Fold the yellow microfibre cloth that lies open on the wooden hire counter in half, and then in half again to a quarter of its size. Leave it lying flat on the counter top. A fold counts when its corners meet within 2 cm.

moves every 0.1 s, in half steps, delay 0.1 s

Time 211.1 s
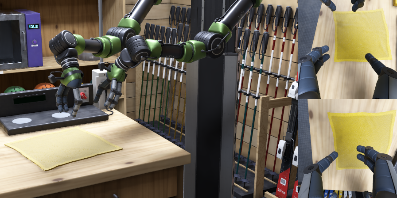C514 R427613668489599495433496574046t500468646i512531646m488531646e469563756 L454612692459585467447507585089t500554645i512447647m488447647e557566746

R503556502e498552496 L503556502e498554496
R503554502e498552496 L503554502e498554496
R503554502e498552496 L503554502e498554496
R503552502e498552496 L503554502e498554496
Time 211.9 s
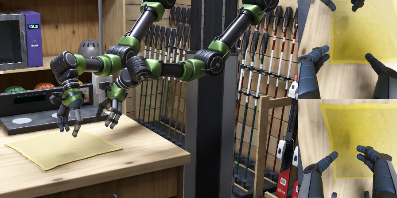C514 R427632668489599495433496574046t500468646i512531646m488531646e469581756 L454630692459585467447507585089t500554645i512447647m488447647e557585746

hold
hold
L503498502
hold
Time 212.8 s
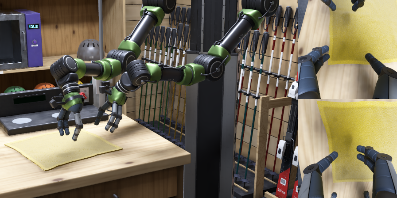C514 R427634668489599495433496574046t500468646i512531646m488531646e468586756 L454634692459585467447507584089t500554645i512447647m488447647e557589746

L499574502
L499568502499496502500
L504556501
L524538504
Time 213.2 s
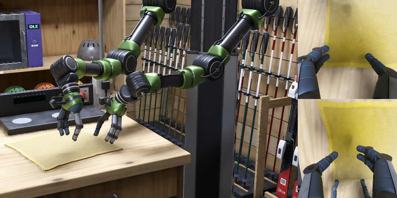C514 R427634668489599495433496574046t500468646i512531646m488531646e468586756 L454644692459585466445507583089t500554645i512447647m488447647e557589746

L547518505
L577506508
L599506511
L610506511
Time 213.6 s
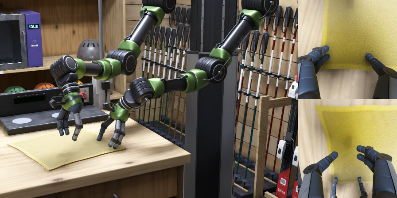C514 R426634668489599495433496574046t500468646i512531646m488531646e468586756 L458649692458584465444507583090t500555645i512447647m488448647e561594748

L616506513t500499501
L618506511
L616506513m500499499
L606506511
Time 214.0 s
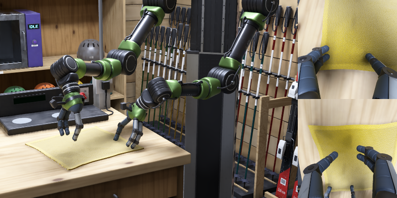C514 R427634668489599495433496574046t500468646i512531646m488531646e468586756 L475649693458584465444507583090t500555645i512447647m488448647e575605754

L592506511m500498499
L565504507
L538498504
L518486502
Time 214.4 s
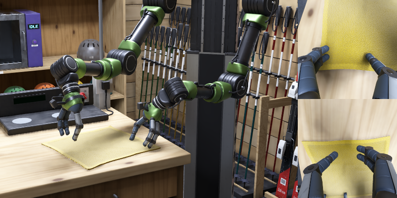C514 R427634668489599495433496574046t500468646i512531646m488531646e468586756 L490649694458584465444506583090t500555646i512447647m488447646e585611759

L508470503
L503444502t500499500m500499501
L503426502m500500501
L503438502t500500499
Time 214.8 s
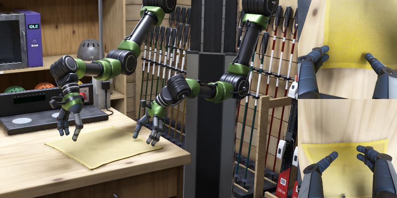C514 R426634668489599495433496574046t500468646i512531646m488531646e468586756 L492646694459584465444507583090t500554646i512447647m488446646e586612759

L503464502t500501500m500501500
Lt500501500
R503498502
hold
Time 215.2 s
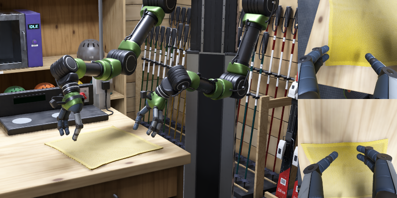C514 R427634668489599495433496574046t500468646i512531646m488531646e468586756 L492638694459584465444507583090t500554646i512447647m488447647e585611758

hold
hold
R505500503 L483504515514496490500t500496500i500503500m500504500
R505504503500498500500 L463508530527492477500t500488500i500511500m500512500
R506510506 L440508554543484461500m500512500
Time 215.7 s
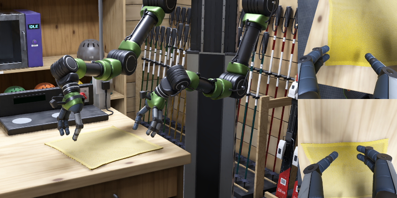C514 R427634668489599495433496574046t500468646i512531646m488531646e468586756 L491639695461586468444506582086t500552646i512449647m488449647e584611758

R506514506 L432502573552478451500t500489500i500511500m500512500
R506514506500498500500 L434488584550476447500t500488500i500511500m500512500
R506512506 L448478581542478451500t500497500i500502500m500502500
R507506504 L470478559528486466500t500493499i500506499m500506499
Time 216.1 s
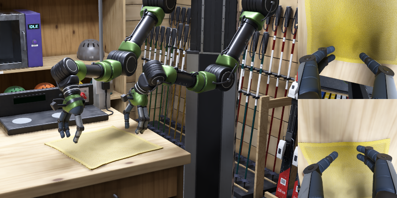C514 R427637669489599495432496574046t500468646i512531646m488531646e469587757 L480640707488599489435501576057t500537646i512463647m488464647e569601752

Lt500496500m500503500
Lt500495500i500505500m500505500
Lt500496500i500503500
Lt500487497i500510499m500510499
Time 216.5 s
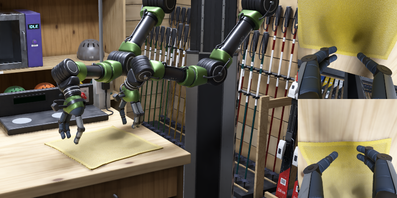C514 R428637669489599495432496573046t500468646i512531646m488531646e469587757 L478637712500600498432502573048t500533646i512467646m488468646e561594750

L501498503t500497500i500502500m500502500
Lt500503500m500499500
Lt500507501
R502496501 L502500501
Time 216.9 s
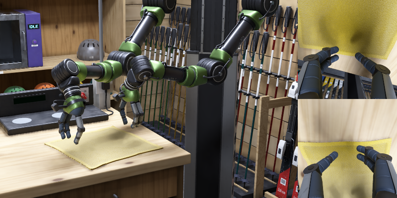C514 R428637669489599495432496573046t500468646i512531646m488531646e469587757 L478637712500600498432502573042t500529645i512470646m488471646e561594750

L502500501
hold
hold
R503526502 L502526501
R504554501499498497500 L503554499497500501500
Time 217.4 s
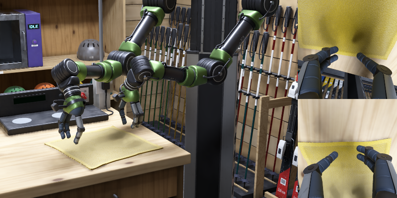C514 R427637669489599495432496573046t500468646i512531646m488531646e469587757 L478638712500600498432502573045t500532645i512470646m488469646e560594750

R506574502 L504572498
R506570502502498497500 L506570499496502502500
R506548502501500498500 L504548501
R505524503t500505500i500496500m500496500 Lt500496500i500504500m500504500
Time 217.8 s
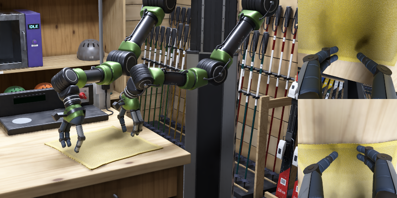C514 R428647668490599495431497573046t500468646i512531646m488531646e469587757 L478647712500600497432502573045t500532645i512470646m488469646e561595750

R502506504i500495500m500495500 L501506503i500505500
R500504507t500505500 L499506504m500504500
R497504508t500505500i500495500m500495500 L498506506t500496500i500505500m500504500
R497504508502500501500t500505500i500495500m500495500 L497506508t500496500i500505500m500504500
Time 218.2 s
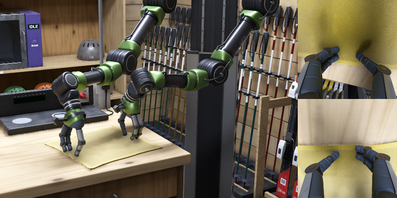C514 R428649669491599495432497573038t500472646i512527646m488527646e468586756 L478649712499600496433502574039t500529645i512473646m488472646e561595751

R496504509t500505500i500495500 L497504508t500496500i500505500m500504500
R496504509t500505500i500495500m500495500 L497504508499500497500t500496501i500505500m500504501
R496504509503500502500t500505500i500495500m500495500 L497504508t500497501i500505500m500504501
R496504509t500505500i500495500m500496500 L497504508t500497501i500505500m500504500
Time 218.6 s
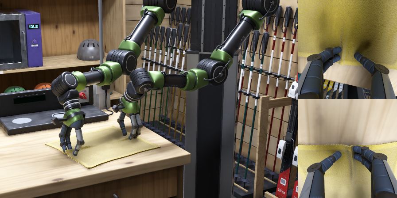C514 R427649669490599496432497573028t500477645i512521646m488523646e468586757 L477649713499600496433502574031t500525645i512478647m488476646e561595751

R496504509t500505500i500495500m500496500 L497506508498498499500t500496500i500505500m500505500
R496504509t500505500i500495500m500496500 L497506508t500496500i500505500m500505500
R496504509503500502500t500505500i500495500m500496500 L497506508497500498500t500496500i500505500m500505500
R496504509t500505500i500495500m500496500 L497506508t500496501i500505500m500505500
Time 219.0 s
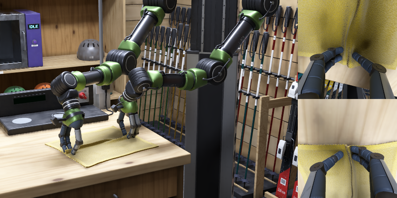C514 R426649670490599496432496573018t500482645i512516647m488518646e468586757 L476649714499600495432503574021t500520645i512483647m488481647e560595751

R496504509505500503500t500505500i500495500m500496501 L497506508498500496500t500497501i500506500m500505500
R498504511t500504500i500495500m500497501 L498506506t500496501i500506500m500505500
R498504511t500504501i500495500m500496501 L498506506t500496500i500506500m500505500
R498504511t500505500i500494500m500496500 L498506506t500496500i500506499m500505500
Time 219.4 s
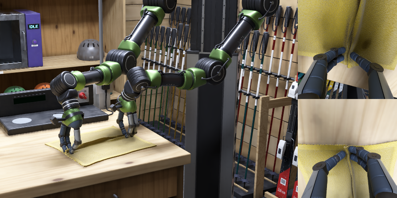C514 R425649671489599498432494573007t500487645i512511647m488513646e468586757 L475649715500600494433504574010t500515645i512488647m488486647e559594752

R496504509502500501500t500503500i500494500m500495500 L500506507t500496500i500507499m500505500
R496504509t500500499i500493499m500495500 L499506509t500496500i500507499m500505500
Ri500492499m500495500 Lt500501500i500507499m500506499
Rm500494500 Lt500501500i500502499m500507499
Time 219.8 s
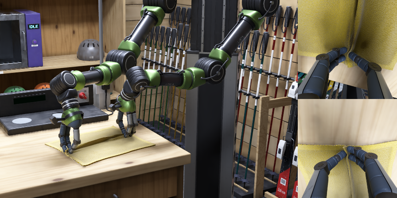C514 R425649672488599498432493573003t500487646i512507648m488509647e468586757 L474649716501600494433505574004t500511645i512491648m488489647e559594752

Rm500494500 Lt500495498i500507497m500506498
Rt500502499m500494499 L502506504t500485494i500514494m500511495
R502506504t500507498i500493497m500496498 Lt500477488i500520490m500517491
Rt500517493i500487493m500489494 Lt500476487i500521489m500519490
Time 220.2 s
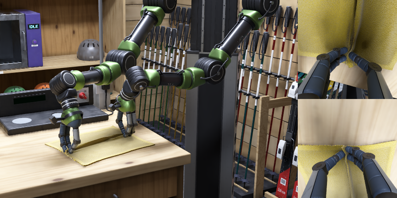C514 R424649673488599499432493573003t500484646i512503648m488505647e468587757 L474649716501600494433505574002t500511645i512493647m488492647e559594752

Rt500525487i500481489m500483490
Rt500526486i500479488m500482490 Lm500518491
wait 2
R503486502 L503488502
R503460502 L503462502
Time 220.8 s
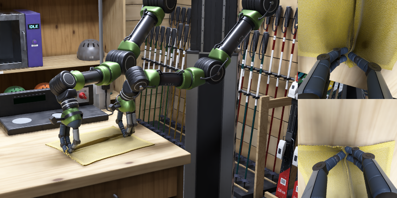C514 R424649673488599499432493573000t500487645i512502647m488503646e468587758 L474649716501600494433505574000t500510644i512493647m488493646e559594753

R504430508 L504432508502500501500t500478488
R506402516 L507404514504500505500
R509390530497500501500 L511392527509500508500
R510388543496498499500 L514390536513500513500
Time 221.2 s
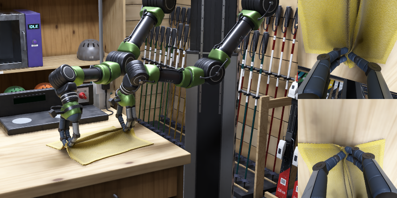C514 R424642673488599499432493573000t500487645i512502647m488503645e468588759 L474641717500600495432504574000t500510644i512493647m488493646e559595753

R510392550496498499500 L516392544518500517500
R510396553497498498500 L517396547519498518500
R510408550497498498500 L514408543518498517500
R510420543 L513424538516500513500
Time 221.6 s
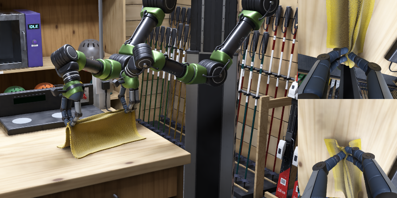C514 R426624680488599496431495572000t500487645i512502647m488503645e469592762 L476624723492600503432493573000t500510644i512493647m488493646e561597753

R508444532498498499500 L510446528511500509500
hold
hold
R502494504
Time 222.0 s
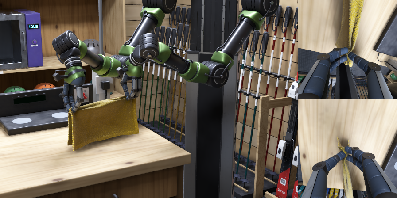C514 R427615685489599495430496571000t500487645i512502647m488503645e468593764 L477615728486599509433484572000t500510644i512494647m488493646e563598753

L503498502
hold
hold
hold
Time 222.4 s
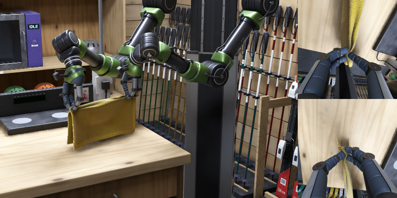C514 R427614685489599495430496571000t500487645i512502647m488503645e468593764 L477614728486599510433483572000t500510644i512494647m488493646e563598753

R504498501 L506498502
hold
hold
L503500502502500501500
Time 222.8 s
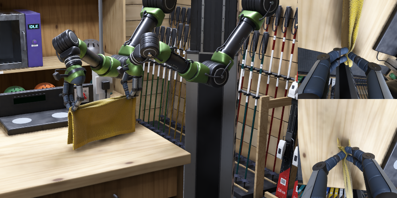C514 R427614685489599495430496571000t500487645i512502647m488503645e468593764 L477614728486599510433483572000t500510644i512494647m488493646e563598753

hold
L503498502
hold
hold
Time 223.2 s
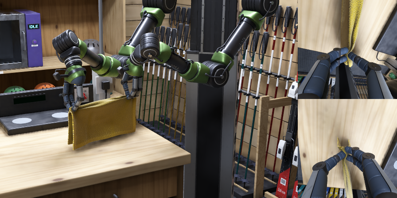C514 R427614685489599495430496571000t500487645i512502647m488503645e468593764 L477614728486598510433483572000t500510644i512494647m488493646e563598753

hold
hold
hold
hold
